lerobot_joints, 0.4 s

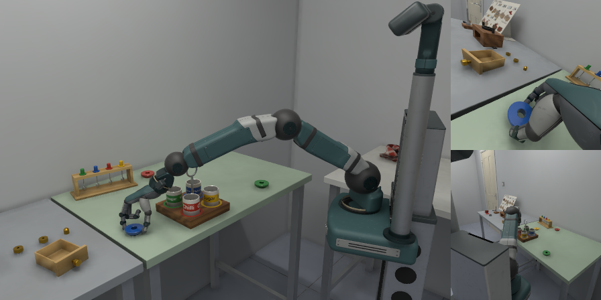R joints -30 49 65 24 33, 702 409 18, -3 37 -93, 100 7 0, 34, tips 15 12 124, 15 79 125, 6 43 71. Torso joints 485. Base. Camera 61 1293 614, 34 -89 -31, -93 -36 0
{"j1.pos": -30.2, "j2.pos": 48.6, "j3.pos": 65.1, "j4.pos": 24.3, "j5.pos": 33.3, "grip.pos": 36, "thumb_x.pos": 15.3, "thumb_y.pos": 11.7, "thumb_z.pos": 124.3, "index_x.pos": 15.3, "index_y.pos": 78.5, "index_z.pos": 125.3, "middle_x.pos": 6.3, "middle_y.pos": 43.2, "middle_z.pos": 71.3, "t1.pos": 485.1, "forward.pos": 0.0, "left.pos": 0.0, "turn_left.pos": 0.0}

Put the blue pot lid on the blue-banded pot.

{"j1.pos": -30.0, "j2.pos": 47.0, "j3.pos": 65.1, "j4.pos": 26.0, "j5.pos": 33.2, "grip.pos": 20, "thumb_x.pos": 15.3, "thumb_y.pos": 20.4, "thumb_z.pos": 123.5, "index_x.pos": 15.3, "index_y.pos": 69.5, "index_z.pos": 124.5, "middle_x.pos": 6.3, "middle_y.pos": 43.2, "middle_z.pos": 66.5, "t1.pos": 485.2, "forward.pos": 0.0, "left.pos": 0.0, "turn_left.pos": 0.0}
